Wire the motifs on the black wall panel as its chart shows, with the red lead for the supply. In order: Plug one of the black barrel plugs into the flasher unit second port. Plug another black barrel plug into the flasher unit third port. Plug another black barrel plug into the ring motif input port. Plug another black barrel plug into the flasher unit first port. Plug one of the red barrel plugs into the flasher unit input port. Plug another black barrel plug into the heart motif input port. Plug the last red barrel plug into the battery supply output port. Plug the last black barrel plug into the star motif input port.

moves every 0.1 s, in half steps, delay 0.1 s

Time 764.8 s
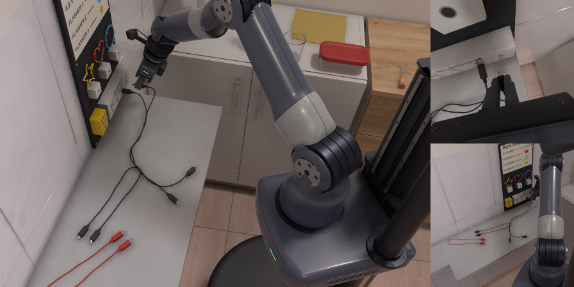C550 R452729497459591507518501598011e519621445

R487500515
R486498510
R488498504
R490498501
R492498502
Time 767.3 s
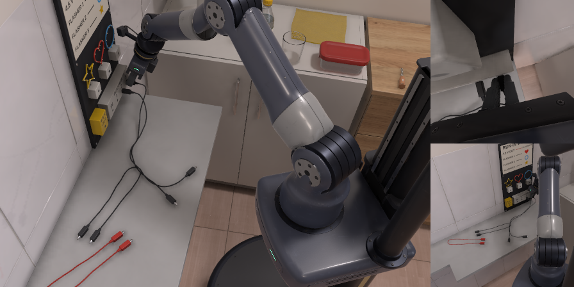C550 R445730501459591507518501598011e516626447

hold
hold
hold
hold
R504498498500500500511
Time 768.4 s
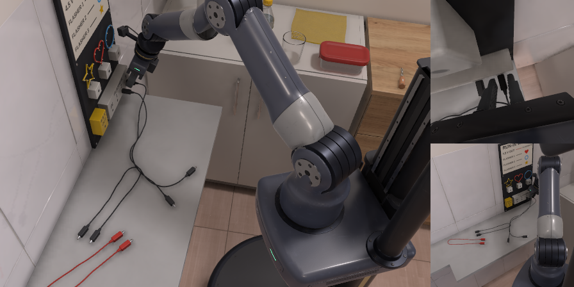C550 R446730501459591507518501598022e516626447

R524466490500506500500
R534458477500512500500
R547466455500528500500
R553478435500544500500
R551484424500554500500
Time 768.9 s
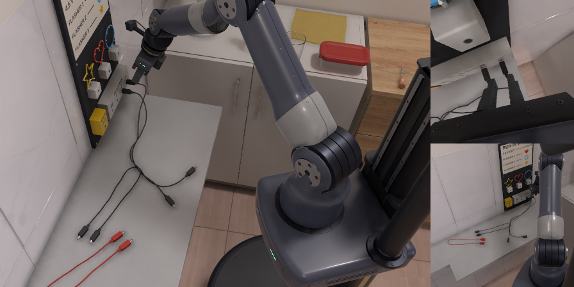C550 R453722496460591512530501596022e522615440

R545490426498558499500
R537494431498558499500
R530496441500554500500
R528498444500554500500
R528500444498554499500
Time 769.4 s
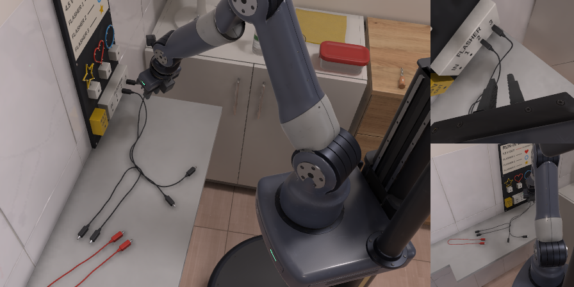C550 R466719476473591532577500564022e526602422

R529502442498558499500
R529502442499560502500
R531504439499564502500
R532506437498564499500
R532506435498564499500
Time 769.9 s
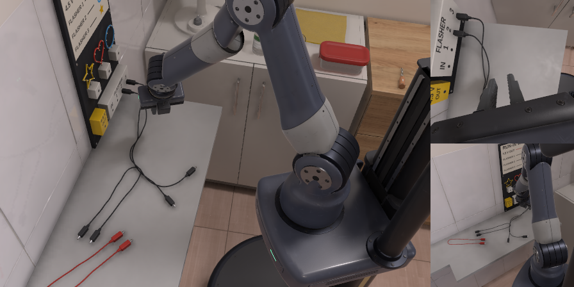C550 R474720459494591540599500513022e523600411

R532508435499562502500
R533512433499562502500
R535516427498564499500
R537522424498560499500
R541528424497554501500
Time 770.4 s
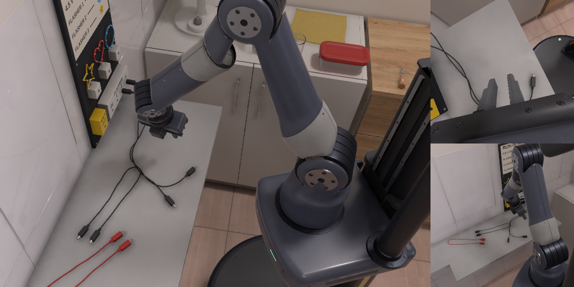C550 R482723442516591538592500460022e520600406

R541536436497544501500
R534544460500528500500
R524540482500514500500
R514528497
R506516502
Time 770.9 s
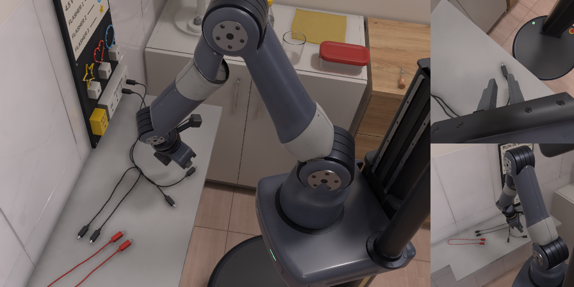C550 R491733428528591530572500431022e513605403

hold
R502500501
hold
hold
hold
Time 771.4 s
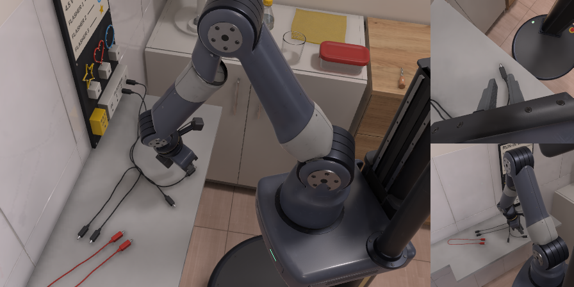C550 R492735429528591530573500431022e512605403

hold
R501500503
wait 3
R504504501500498500500
R509512504500496500500
R513524509500492500500
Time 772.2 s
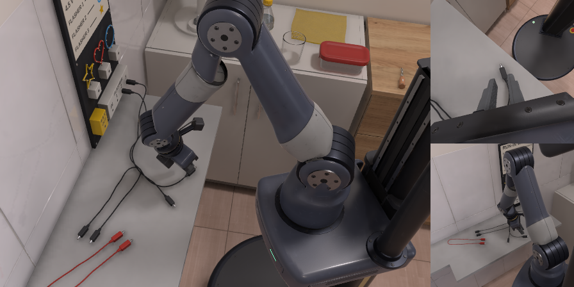C550 R492736429527591530573500432022e512605403

R514536512500488500500
R512540508
R508542506499496502500
R506532506
R502518504
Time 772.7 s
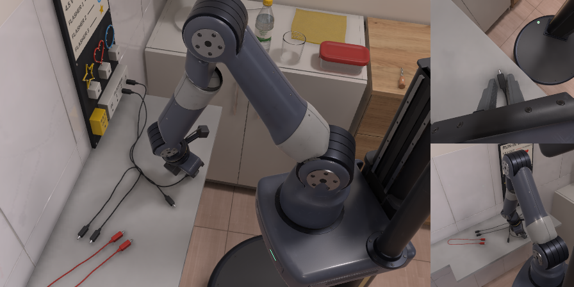C550 R495746431525592531578500437022e506611407

R502508501500500500500
hold
hold
R502504501500500500478
hold
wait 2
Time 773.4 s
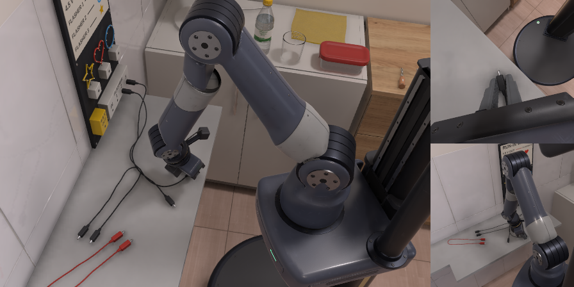C550 R496747431526592531578499437012e505612407

hold
hold
R499498502
R498490503
R499474504500498500500
R499456509500494500500
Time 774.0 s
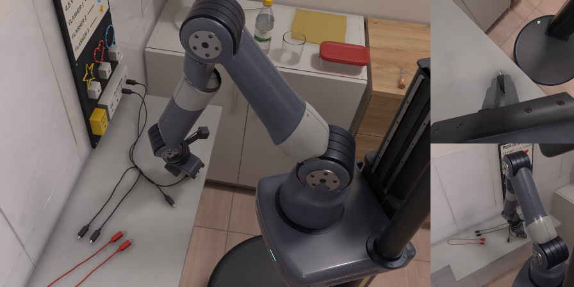C550 R495746432525592531578500437011e505611407

R494442520500484500500
R484432538500468500500
R475432551500454500500
R471438560503446499500
R470448562503442499500
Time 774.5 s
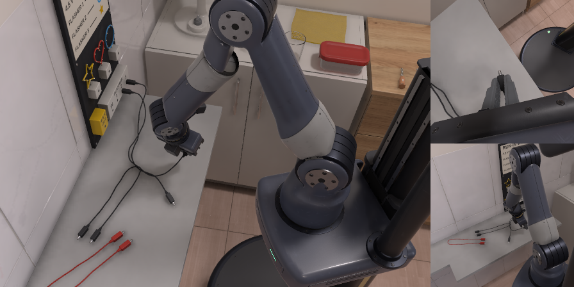C550 R492731440517592535590500457011e519601407

R469456561502440501500
R469460556502438501500
R470464555500438500500
R470466555500438500500
R469468556501438498500
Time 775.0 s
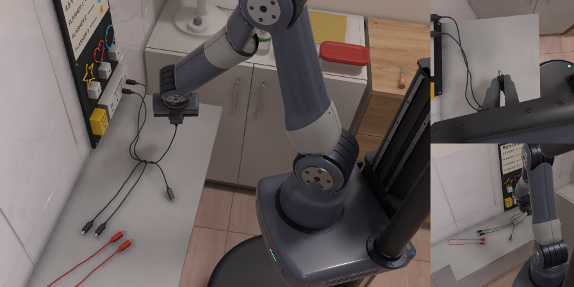C550 R483718456494592539599500513011e530596410

R470468555503440499500
R472470553502442501500
R471472550500444500500
R468474551501444498500
R465474556503442499500
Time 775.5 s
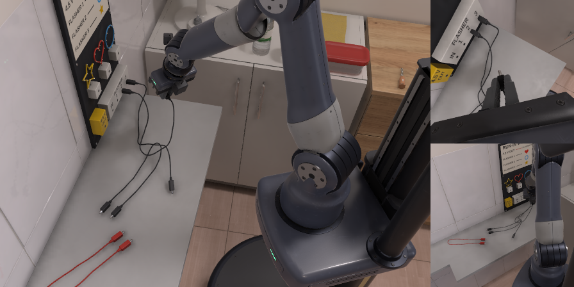C550 R475710471474592530577501563011e536595416

R460472560500440500500
R455472564500440500500
R448474564500446500500
R444476559502454501500
R445484545502468501500
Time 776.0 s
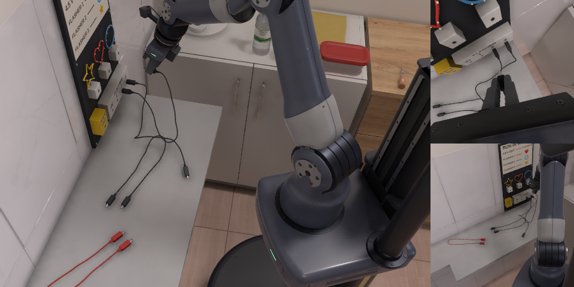C550 R461702489462592511529501596011e530604431

R452492528500484500500
R465498513500494500500
R478498504
R490498501502500501500
hold
